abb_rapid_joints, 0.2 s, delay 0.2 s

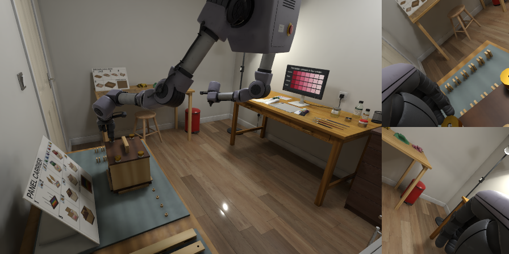R joints -3 -7 81 -64 -55 79, 464 -328 231, 17 -27 -95, 57 -76 32, 12, tips 15 34 124, 22 60 125, 5 61 126, -11 40 66, -27 38 60. L joints 17 24 64 49 -55 -46, 532 423 194, 0 0 -100, -89 45 0, 21, tips 19 -29 124, 22 -66 126, 5 -64 125, -12 -43 56, -28 -40 50. Torso joints 788. Base. Camera -397 884 669, 60 -70 -39, -75 -66 2
T_ROB_R: MoveAbsJ [-3.2,-7.0,80.7,-63.6,-54.5,79.0], vmax, fine, tool0;
T_ROB_R: g_MoveTo 11.9;
T_ROB_R: Set_thumb [14.8,33.5,124.4];
T_ROB_R: Set_index [21.6,60.1,125.5];
T_ROB_R: Set_middle [5.0,60.7,125.5];
T_ROB_R: Set_ring [-11.3,40.2,66.0];
T_ROB_R: Set_little [-27.1,37.8,59.7];
T_ROB_L: MoveAbsJ [17.0,23.9,64.4,48.8,-55.0,-46.3], vmax, fine, tool0;
T_ROB_L: g_MoveTo 20.8;
T_ROB_L: Set_thumb [18.7,-29.1,124.4];
T_ROB_L: Set_index [22.1,-66.0,126.0];
T_ROB_L: Set_middle [5.0,-63.8,124.7];
T_ROB_L: Set_ring [-11.8,-42.7,56.0];
T_ROB_L: Set_little [-27.8,-40.2,50.4];
Set_torso [788.5];
Set_base [0.0,0.0,0.0];

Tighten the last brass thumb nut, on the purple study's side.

T_ROB_R: g_MoveTo 12.1;
T_ROB_R: Set_thumb [14.9,33.3,124.4];
T_ROB_R: Set_index [21.7,60.0,125.5];
T_ROB_R: Set_middle [5.0,59.9,125.6];
T_ROB_R: Set_ring [-11.4,40.1,65.5];
T_ROB_R: Set_little [-27.4,37.8,59.8];
T_ROB_L: MoveAbsJ [10.0,27.7,84.0,46.6,-62.6,-33.6], vmax, fine, tool0;
T_ROB_L: g_MoveTo 31.3;
T_ROB_L: Set_thumb [16.7,-22.2,124.0];
T_ROB_L: Set_index [23.1,-72.7,125.6];
T_ROB_L: Set_middle [5.0,-71.1,125.1];
T_ROB_L: Set_ring [-11.8,-41.2,61.0];
T_ROB_L: Set_little [-27.8,-39.2,54.9];
Set_base [-0.1,0.0,0.0];
